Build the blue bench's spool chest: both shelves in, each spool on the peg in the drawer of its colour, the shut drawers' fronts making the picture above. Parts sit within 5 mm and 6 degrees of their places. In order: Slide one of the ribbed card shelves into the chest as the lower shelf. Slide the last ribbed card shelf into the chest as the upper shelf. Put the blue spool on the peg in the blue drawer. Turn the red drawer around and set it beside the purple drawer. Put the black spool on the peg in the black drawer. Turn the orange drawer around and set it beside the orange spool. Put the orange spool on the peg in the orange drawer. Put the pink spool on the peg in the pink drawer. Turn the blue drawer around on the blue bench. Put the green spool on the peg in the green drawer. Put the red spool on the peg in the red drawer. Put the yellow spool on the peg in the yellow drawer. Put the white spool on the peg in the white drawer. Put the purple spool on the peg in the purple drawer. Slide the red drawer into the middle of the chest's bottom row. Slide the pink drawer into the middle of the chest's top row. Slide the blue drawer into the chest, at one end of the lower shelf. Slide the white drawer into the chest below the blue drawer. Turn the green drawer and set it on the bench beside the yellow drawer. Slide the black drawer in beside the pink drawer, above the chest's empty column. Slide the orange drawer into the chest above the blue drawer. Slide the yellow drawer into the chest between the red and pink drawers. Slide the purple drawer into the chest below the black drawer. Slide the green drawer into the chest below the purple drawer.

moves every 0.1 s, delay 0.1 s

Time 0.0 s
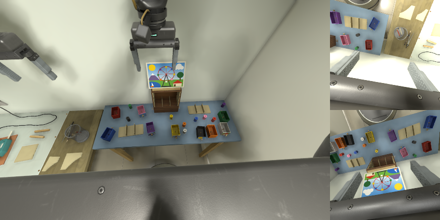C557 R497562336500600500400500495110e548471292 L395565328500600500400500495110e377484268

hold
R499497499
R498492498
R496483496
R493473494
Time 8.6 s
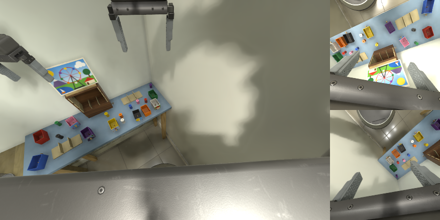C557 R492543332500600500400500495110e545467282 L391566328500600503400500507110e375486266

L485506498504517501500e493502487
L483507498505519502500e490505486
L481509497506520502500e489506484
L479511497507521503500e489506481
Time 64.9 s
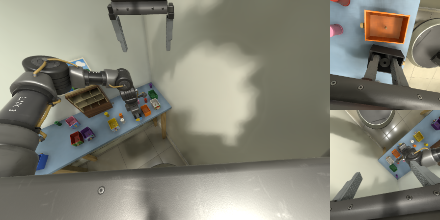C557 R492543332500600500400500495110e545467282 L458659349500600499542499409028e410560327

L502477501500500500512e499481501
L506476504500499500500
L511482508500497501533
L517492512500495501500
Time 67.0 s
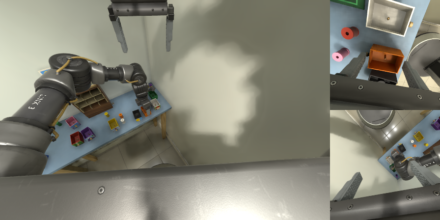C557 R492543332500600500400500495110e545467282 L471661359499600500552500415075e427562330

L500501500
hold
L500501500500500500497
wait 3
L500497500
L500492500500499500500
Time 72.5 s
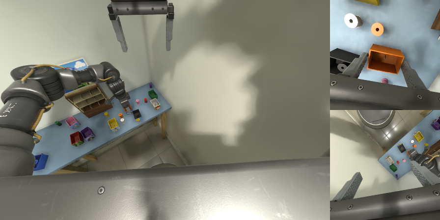C557 R492543332500600500400500495110e545467282 L439660363500600500447500585083e401565323

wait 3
L500495499
L500490499500500500492
L497486496
L494484491500500500474
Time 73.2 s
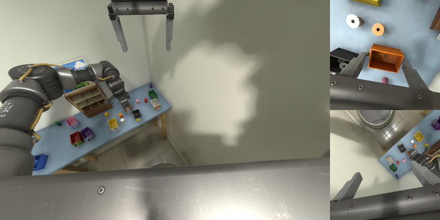C557 R492543332500600500400500495110e545467282 L439658362500600500447500585077e399563322

L490486485e481489492
L487491479500500500479e478492489
L484495476e476495487
L485498478500499500491
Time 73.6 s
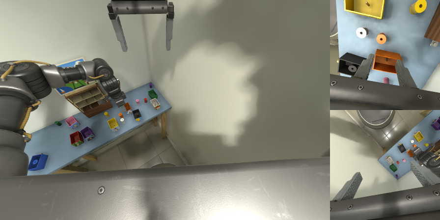C557 R492543332500600500400500495110e545467282 L434653356500600500447500585043e393560319

L489500484
L494499491
L498500495
hold
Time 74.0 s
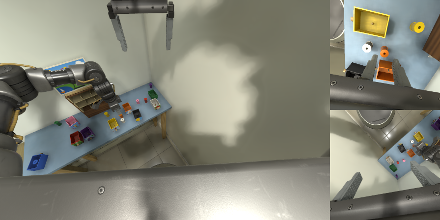C557 R492542332500600500400500495110e545467282 L429652349500600501446499584034e385559315

hold
L500500500
L500501500
L500506500
L500511499
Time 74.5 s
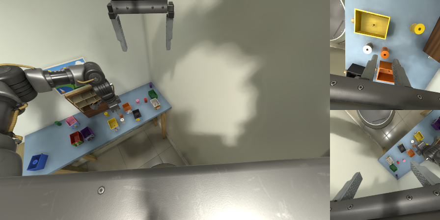C557 R492542332500600500400500495110e545467282 L430652349500600500447500584034e386560315

L499518499499500500500
L500522500499500499500
L500518500
L500511500500500500485
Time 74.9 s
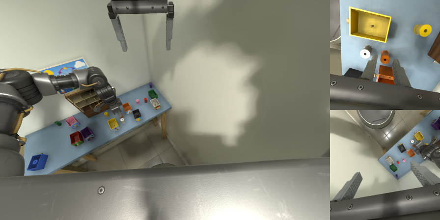C557 R492542332500600500400500495110e545467282 L429659349500600499447501585034e387564315

L500505500
L500502500
hold
hold
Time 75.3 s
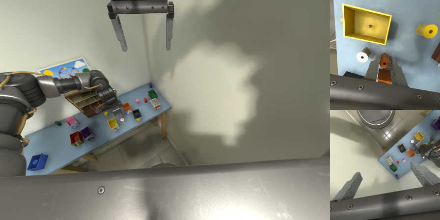C557 R492542332500600500400500495110e545467282 L429662349500600499447501585021e387566315

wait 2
L501496500
L501491500
L502481502
L504472506
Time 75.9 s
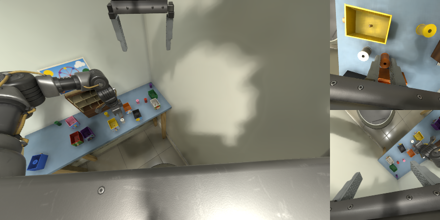C557 R492542332500600500400500495110e545467282 L429660349500600499447501585021e387564315

L509470513500501500500e509477509
L514474521501501500500e517473513
L516485525e523482515
L516497525e525494514
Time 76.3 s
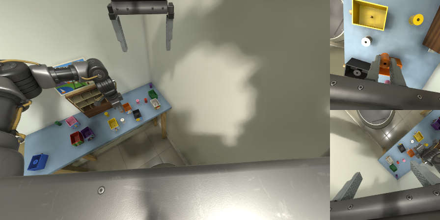C557 R492543332500600500400500495110e545467283 L434649356501600500447500585021e393556320

L512504519
L507505512
L503504505
hold
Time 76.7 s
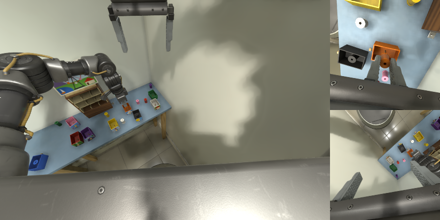C557 R492543332500600500400500495110e545467282 L438650362501600500447500585021e399556323

hold
hold
L500504500
L500508500
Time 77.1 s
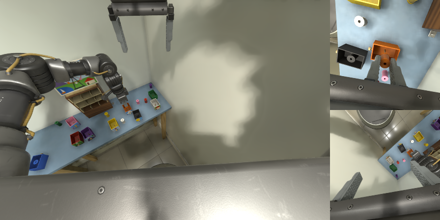C557 R492543332500600500400500495110e545467282 L438650363501600500447500585021e400556323

L499512499
L499515499
L500514500
L501512500
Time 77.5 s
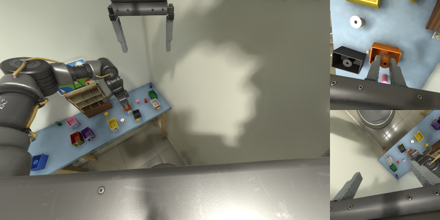C557 R492543332500600500400500495110e545467282 L438657363501600500447500585021e401561323

L501511500
L500511500
L500508500
L500505500
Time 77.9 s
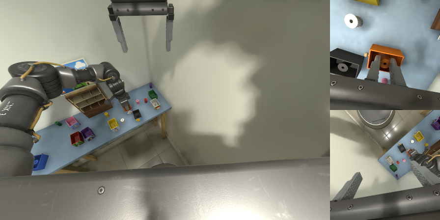C557 R492543332500600500400500495110e545467282 L438661363501600500447500585021e401563323

L500502500
hold
hold
L500500500500500500507
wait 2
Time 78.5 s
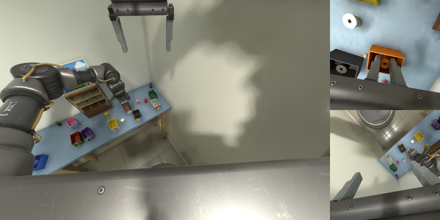C557 R492543332500600500400500495110e545467282 L438662363501600500447500585021e402564323

hold
hold
hold
L500496500
L500491500
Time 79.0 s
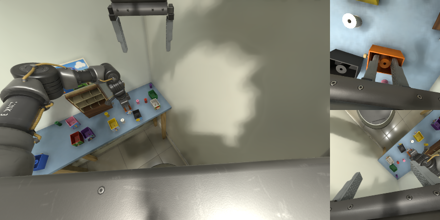C557 R492543332500600500400500495110e545467282 L438662363501600500447500585028e402564323

L500484500
L501479500500501500500
L506478505500503500500
L511481511500505501503
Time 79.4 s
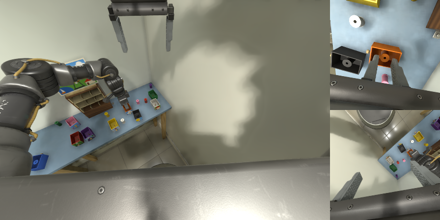C557 R492543332500600500400500495110e546467282 L439654363501600500448500586028e400560323

L519490518500508501500
L525498525500511500505
L527503527500512500500
L525505525500511500500
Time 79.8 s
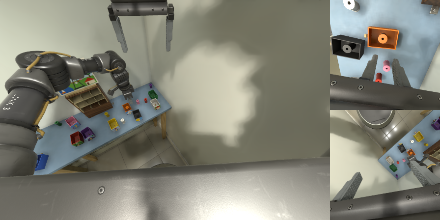C557 R492543332500600500400500495110e545467282 L447651372500600500460500592033e410557327

L519504518500508500500
L511502510500505500500
L504501505
L501500501501501500500
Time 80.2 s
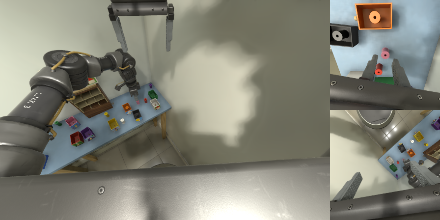C557 R492543332500600500400500495110e545467282 L454653379500600500470500596033e426559331

hold
hold
L500506500
L499512500
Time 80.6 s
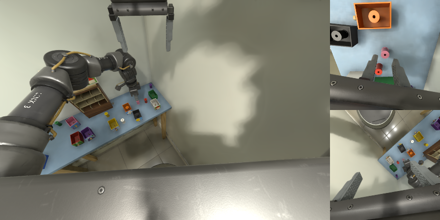C557 R492543332500600500400500495110e545467282 L455653379500600500471500596033e426560331

L499519500
L500521500
L500518500
L500511500500500500486
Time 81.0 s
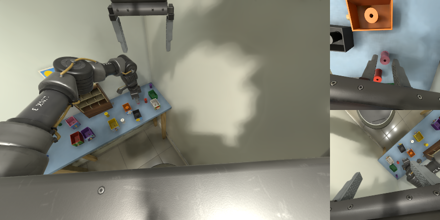C557 R492543332500600500400500495110e546467282 L455661379500600500471500596033e428564330

L500506500
L500503500
L500501500
hold
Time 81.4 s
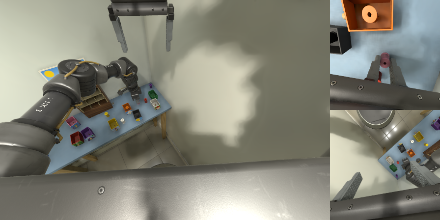C557 R492543332500600500400500495110e545467283 L454663379500600500471500596021e429566330

hold
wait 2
L500497500
L500492500
L500482499e493484502
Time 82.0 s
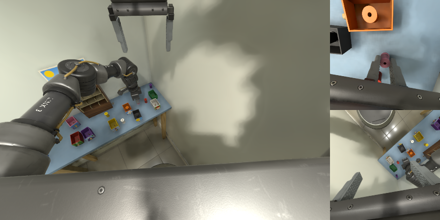C557 R492543332500600500400500495110e545467282 L454662379500600500471500596021e428565330

L500474497
L496470492500499500500
L491472487500498500500
L479480481500498500500
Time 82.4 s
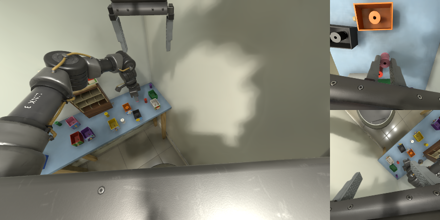C557 R492543332500600500400500495110e545467282 L454653377500600500470500595021e423558330

L469488476500498500500
L462495473499498500500
L457498471499498500500e452494481
L456499471500498500500e453493479
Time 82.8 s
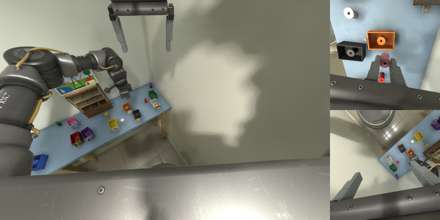C557 R492543332500600500400500495110e546467282 L439647366500600500467500594021e400553323

L456500471500497500500
L456500471
L456500471499498500500
L455500471499497500500
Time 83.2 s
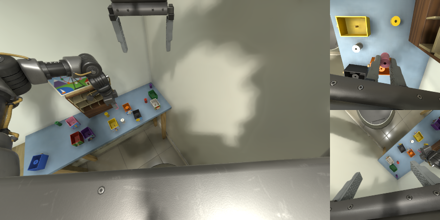C557 R492543332500600500400500495110e545467283 L420646354500600501464499593021e380552312

L456500472
L455500471500498500500
L456500471500497500500
L455500471e470497463
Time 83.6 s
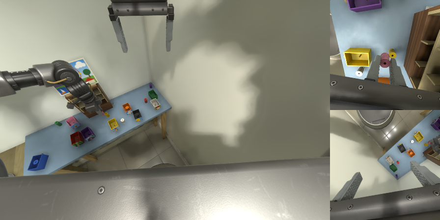C557 R492543332500600500400500495110e545467282 L400647342500600501460500592021e364552296

L456500471500498500500e473495462
L455500471499497500500
L455500472
L456500476500498500500
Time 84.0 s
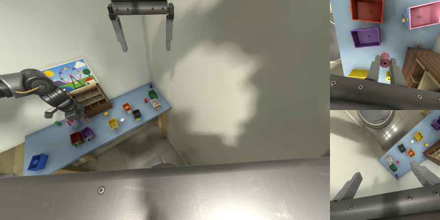C557 R492543332500600500400500495110e546467282 L381646329500600500457500590021e354550280

L458501483500497500500
L462503498500497501500
L466505512500498501500
L472506524500498500500
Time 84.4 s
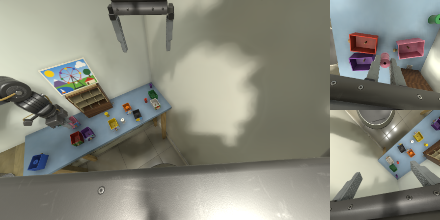C557 R492543332500600500400500495110e546467283 L363647326500600500454500589021e351551273

L478507529500498500500
L485505524
L492502514
L497501506
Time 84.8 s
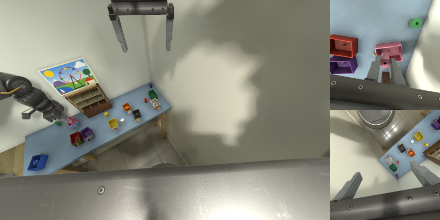C557 R492543332500600500400500495110e546467282 L355650335501600500452500588021e355553281

hold
hold
hold
L500503500499499501500
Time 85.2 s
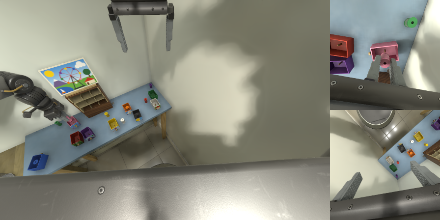C557 R492543332500600500400500495110e545467282 L354650337500600500452500588021e355553282

L499507499497499502500e506499509
L500512499496500502500
L500514499496500502500
L500514499
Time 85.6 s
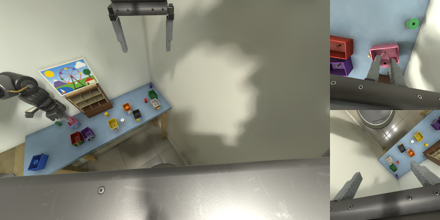C557 R492543332500600500400500495110e545467283 L354653336498600497451502587021e357554286

L500512500
L500511500
L500510499
L500507500
